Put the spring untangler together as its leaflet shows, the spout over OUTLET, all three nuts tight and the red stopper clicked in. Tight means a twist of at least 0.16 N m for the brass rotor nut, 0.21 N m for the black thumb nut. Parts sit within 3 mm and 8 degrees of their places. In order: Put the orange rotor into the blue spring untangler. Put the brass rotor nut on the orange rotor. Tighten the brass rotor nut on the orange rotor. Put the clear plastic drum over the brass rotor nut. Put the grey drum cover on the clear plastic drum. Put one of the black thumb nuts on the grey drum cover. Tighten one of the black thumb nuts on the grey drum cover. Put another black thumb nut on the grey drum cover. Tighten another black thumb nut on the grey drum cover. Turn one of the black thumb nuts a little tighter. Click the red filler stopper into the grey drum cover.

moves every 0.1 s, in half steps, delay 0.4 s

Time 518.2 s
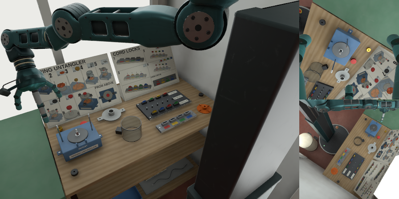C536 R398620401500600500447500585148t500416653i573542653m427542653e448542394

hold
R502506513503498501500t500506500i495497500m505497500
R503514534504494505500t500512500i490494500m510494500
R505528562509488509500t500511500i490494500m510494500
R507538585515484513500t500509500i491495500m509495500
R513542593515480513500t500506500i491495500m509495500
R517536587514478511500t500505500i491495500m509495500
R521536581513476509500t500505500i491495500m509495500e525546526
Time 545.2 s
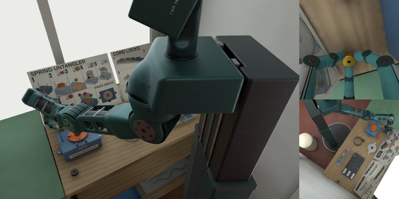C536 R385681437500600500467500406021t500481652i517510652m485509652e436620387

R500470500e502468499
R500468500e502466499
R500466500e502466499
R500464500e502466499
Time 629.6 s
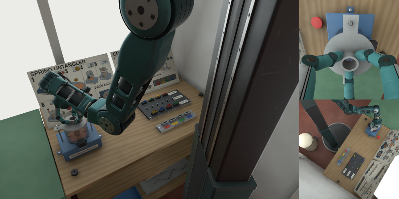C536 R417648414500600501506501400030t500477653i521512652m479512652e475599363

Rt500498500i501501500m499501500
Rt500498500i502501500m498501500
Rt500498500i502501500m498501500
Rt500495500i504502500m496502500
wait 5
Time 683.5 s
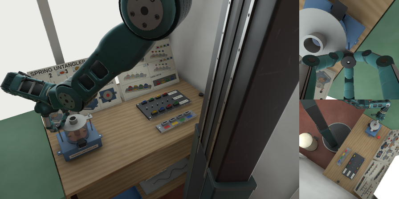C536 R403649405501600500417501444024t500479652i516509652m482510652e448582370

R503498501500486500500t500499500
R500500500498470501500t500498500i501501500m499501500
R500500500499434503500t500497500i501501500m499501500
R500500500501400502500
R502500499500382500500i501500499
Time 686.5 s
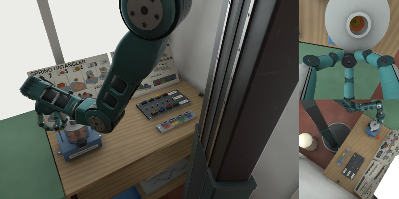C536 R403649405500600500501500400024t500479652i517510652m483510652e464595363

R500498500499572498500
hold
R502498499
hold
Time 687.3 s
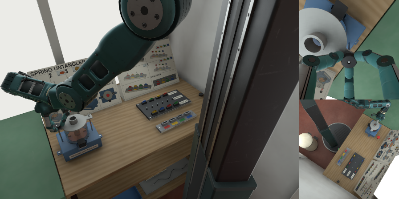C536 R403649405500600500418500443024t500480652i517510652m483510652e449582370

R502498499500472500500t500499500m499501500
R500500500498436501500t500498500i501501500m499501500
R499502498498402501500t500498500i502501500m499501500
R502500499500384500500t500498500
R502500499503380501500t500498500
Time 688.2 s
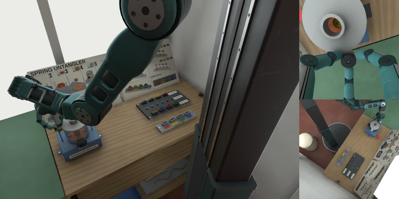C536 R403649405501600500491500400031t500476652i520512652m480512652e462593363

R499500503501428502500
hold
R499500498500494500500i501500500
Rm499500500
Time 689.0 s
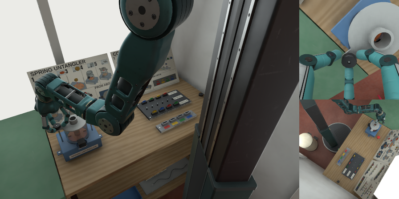C536 R403648405500600501577501436034t500475652i522512652m479512652e474599362

Rt500505500i496498500m504497500
R500500500500504500500t500500499i500500501m502499500
R500500500500512500500t500506498i493496497m507496497
R502502499500524500500t500512495i486492493m514492493
R502502499499558498500t500512495i486492492m514492492
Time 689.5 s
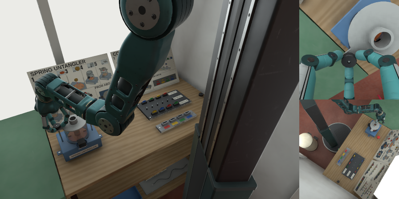C536 R403648405500600500576501435028t500478653i519511652m481511653e474599362

R502500499499594498500i488493493m513493493
R500500500499616498500t500513494i486492492m514492492
R500500500502620499500t500514494i485491492m516491491
R500500500502622499500t500515493i483490491m518489490
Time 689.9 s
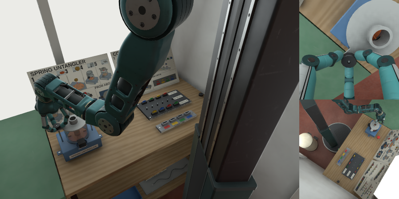C536 R403649405499600500567500426024t500479652i517510652m483510652e473598362

R500500500500622500500
R500500500499620498500
R500498500499614498500
R502498499499576498500
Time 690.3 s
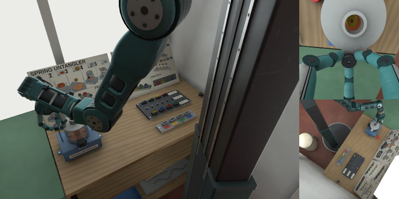C536 R403649405500600500492500400024t500479652i517510652m483510652e461593363

R502498499500532500500
hold
R502498499500500500500t500512495i486491492m515491492
Rt500513494i485491491m516490491
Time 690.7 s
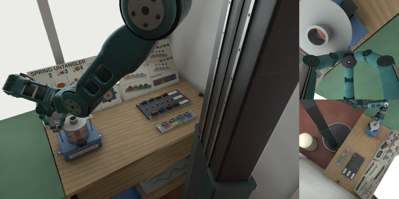C536 R403649405500600500421500439024t500480652i517510652m483510652e449582369

Rt500514493i483490490m518489489
Rt500512495i486492493m515491492
Rt500505499i495497498m506497498
R502498499500496500500t500499500i501500500m499500500
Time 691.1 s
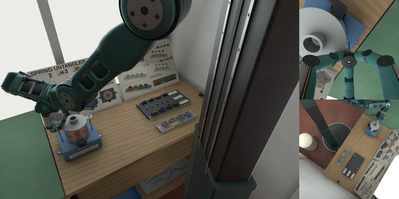C536 R403649405500600500417500444024t500480652i517510652m483510652e448582370

R502498499500488500500t500499500m499501500
R502500499500474500500t500498500i501501500m499501500
R500500500500442500500t500498500i502501500m499501500
R499500498500410500500t500498499m499501499
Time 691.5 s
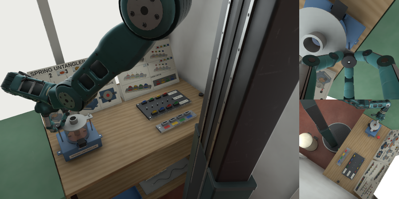C536 R403649405500600500418500443026t500479653i518511652m482510653e448582370

R501500497500392500500
R502500499500388500500t500499500i501501500m498501500
R503500501500386500500
R501500502501392502500
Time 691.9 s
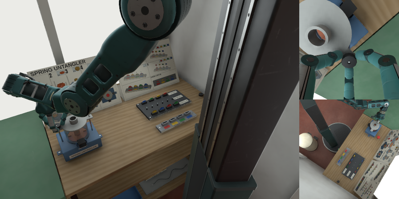C536 R403649405500600500446500416030t500476652i520512652m480512653e454588366

R501500502501428502500
R501500502501472502500
R500500500t500499500i501500500
hold
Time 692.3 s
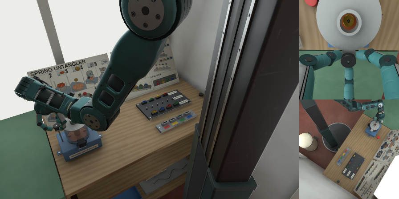C536 R403649405501600500524500403033t500475652i521512652m478512652e467596362

hold
hold
Rt500505500i496498500m504498500
hold
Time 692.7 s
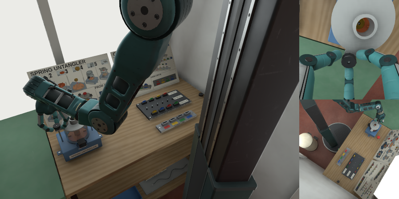C536 R403648405500600500536500407034t500475652i522513652m478512652e469597362

R500500500500502500500i496498500m504497500
R499502498500506500500t500499500i496498500m501500500
R499502498500512500500t500501500i499499500m502499500
R500500500500524500500t500507497i492496496m508495496
R500502500499558498500t500514494i486492492m515491492
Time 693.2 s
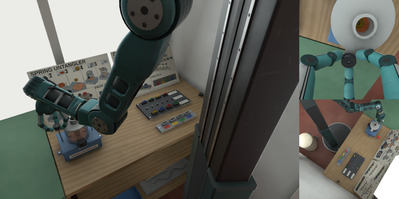C536 R403648405500600500535500406028t500478653i519511652m481511653e469597362

R500502500499594498500t500512495i487492493m514492493
R500500500500610500500t500512495m514491493
R500500500500612500500t500513495i486491493m516490492
R500500500500612500500t500515493i484490491m518489490
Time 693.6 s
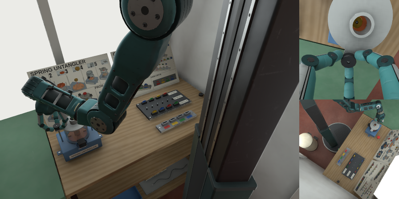C536 R403649405500600500522500402026t500478652i518510652m482511653e466596362

R500500500499606498500i483490490
R500498500499568498500m518489489
R500498500499526498500t500512495i486491493m516490492
Rt500510496i489493494m513492493
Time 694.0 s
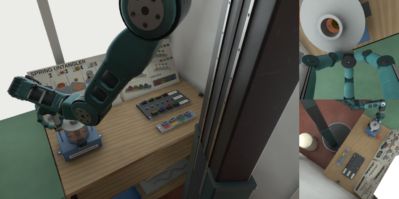C536 R403649405500600500447500415024t500479652i517510652m482510652e454587367

hold
hold
Rt500508497i491495496m510494495
Rt500503499i497498499m503498499
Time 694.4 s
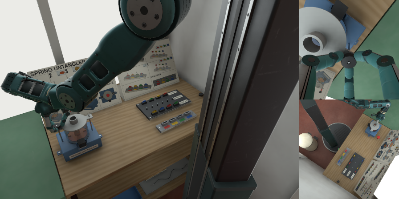C536 R403649405501600500417500444024t500479652i517510652m482510652e448582370

Rt500499500i501500500m499500500
Rt500499500
Rt500498500i501501500m499501500
Rt500498500i502501500m498501500
Rt500494500i505503500m495503500
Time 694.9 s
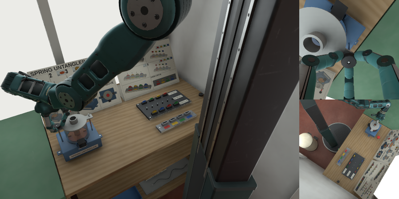C536 R403649405501600500418500443027t500478652i518510652m481511653e448582370

Ri506503500m495503500
hold
hold
hold
hold
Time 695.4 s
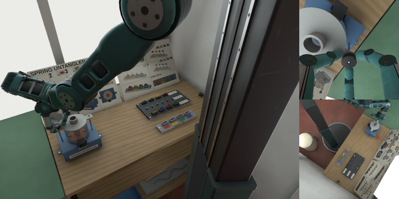C536 R403649405501600500418500443037t500472652i522513652m477514653e448582370

hold
R500496500500494500500
R500490500500486500500
R502482499500476500500
R500474500500468500500
R500462500500466500500
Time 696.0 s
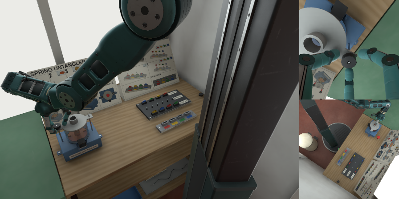C536 R403648405501600500418500442042t500471652i525514652m475515653e449582370

R497452499501466502500
R495444498500466500500
R489438501502466499500
R483436501500466500500
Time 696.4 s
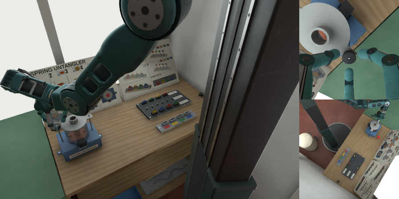C536 R403643405500600500432500427042t500471652i525514652m475515653e452585368

R481438502500466500500
R474428501500466500500
R468418502500466500500
R464416504500468500500
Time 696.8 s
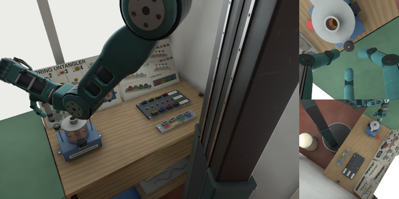C536 R401630405500600500452500412042t500471652i525514652m475515653e453586366

R466424503500472500500
R474444501500478500500
R485462501500486500500
R494482501500494500500
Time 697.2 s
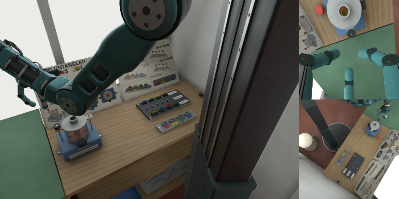C536 R394614406500600500475500403042t500471652i525514652m475515653e447582367

hold
hold
B499500501
R500500500 B491500505
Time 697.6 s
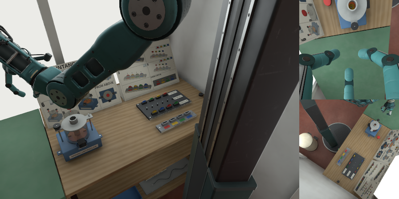C536 R391605406500600500487500401042t500471652i525514652m475515653e443578368

B476500512
B460499519
B451499523
B451499522
B460499518
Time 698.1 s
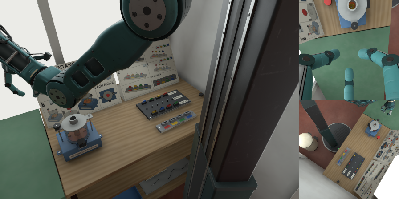C536 R391606405501600500487500401042t500471652i525514652m475515653e447578367

B474500513
B490500504
B500500495
B503500487
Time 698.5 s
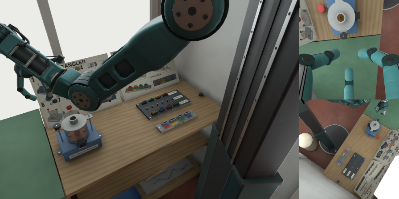C536 R410604398500600500493500400042t500471652i525514652m475515653e465578364

B502500479
B502500472
R511496504 B502500465
B502500458
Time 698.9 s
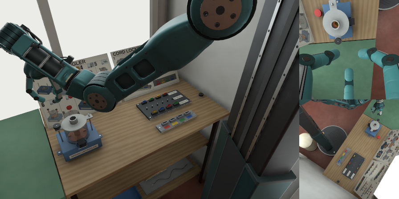C536 R412605397500600500494500400042t500471652i525514652m475515653e468578365

B503500451
B504500445
R498500501 B504500440
B504500435
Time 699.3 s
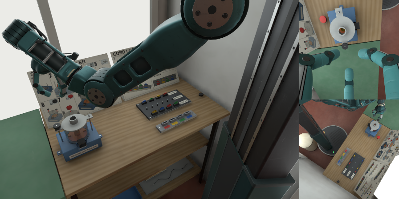C536 R417605409500600500485500401042t500471652i525514652m475515653e469578372

B505500430
B505500426
B505500421
R498502501 B506499418
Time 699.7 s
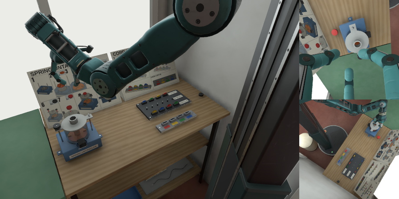C536 R426605430500600500469500405042t500471652i525514652m475515653e472578386

B506499416
B506499415
B506499413
B506499412
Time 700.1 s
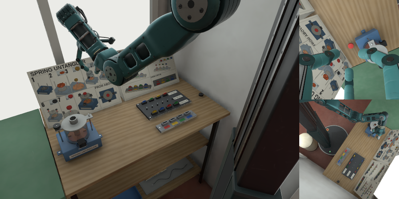C536 R445605455500600500449500414042t500471652i525514652m475515653e480578402

B506499413
B506499414
B505499415
B505499417
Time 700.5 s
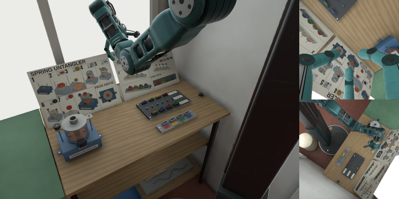C536 R472605478500600500429500429042t500471652i525514652m475515653e493578418

B505499421
B505499424
B505499428
B505499433
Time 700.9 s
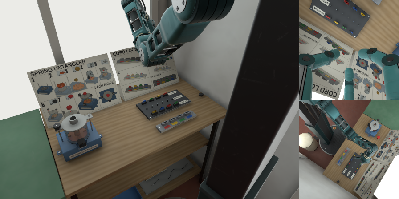C536 R503605493500600500414500449042t500471652i525514652m475515653e509578429

B504499438
B503499443
R499498498 B503499449
B503499455
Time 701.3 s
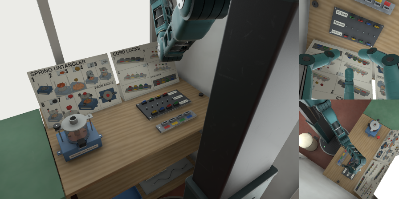C536 R534605499500600500405500469042t500471652i525514652m475515653e525578436

B502500462
R498500501 B502500469
B502500476
R497500499 B501500484
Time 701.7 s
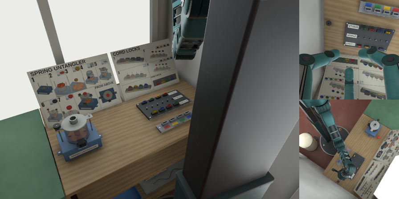C536 R556605500500600500401500485042t500471652i525514652m475515653e536578439

R496500500 B500500492
hold
hold
R500500500
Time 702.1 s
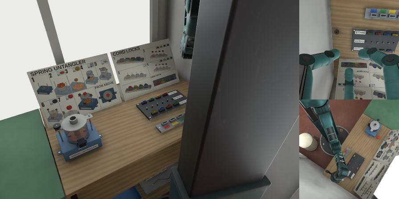C536 R568605499500600500400500493042t500471652i525514652m475515653e542578439

hold
hold
R500502500
R500508500e500508500
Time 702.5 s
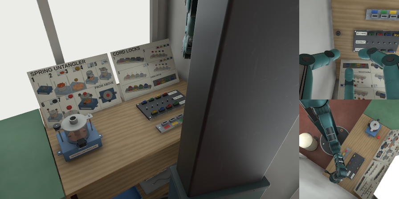C536 R569605498500600500400500494042t500471652i525514652m475515653e542578439

R499518498e500518500
R500528500e500530500
R500536500e500538500
R500544500e500544500
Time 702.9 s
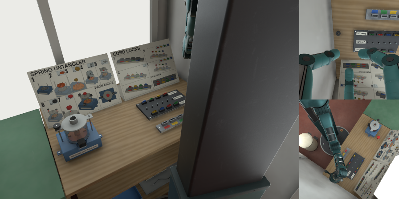C536 R569606498500600500400500494042t500471652i525514652m475515653e542578439

R500552500e499546498
R500554500e498546496
R500546500e499544498
R500540500e500542500
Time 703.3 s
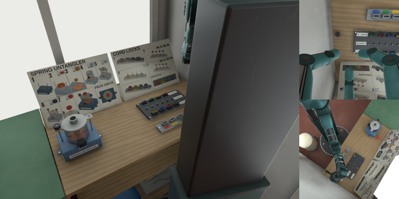C536 R569613498500600500400500494042t500471652i525514652m475515653e542586439

R500540500e500542500
R500540500e500540500
R500538500e500540500
R500540500e500540500
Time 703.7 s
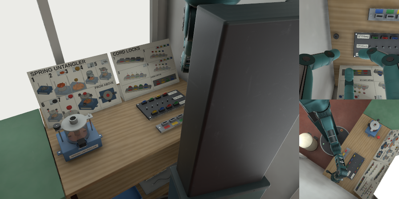C536 R569624498500600500400500494042t500471652i525514652m475515653e542595439

R500540500e500540500
R500542500e500540500
R500540500e500540500
R500538500e500540500
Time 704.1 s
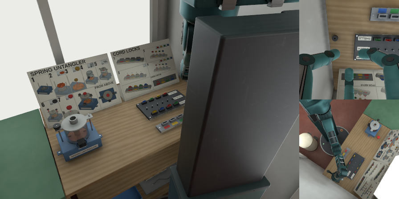C536 R569632498500600500400500494042t500471652i525514652m475515653e542604439

R500538500e501540502
R500540500e500542500
R500544500e500542500
R500540500e500542500
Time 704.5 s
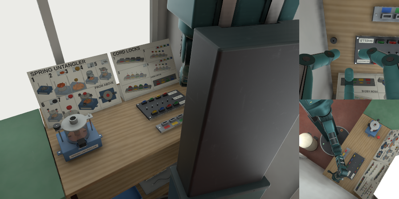C536 R569641498500600500400500494042t500471652i525514652m475515653e542612438

R498540501e501542502
R500542500e500544500
R500544500e500544500
R500544500e500544500
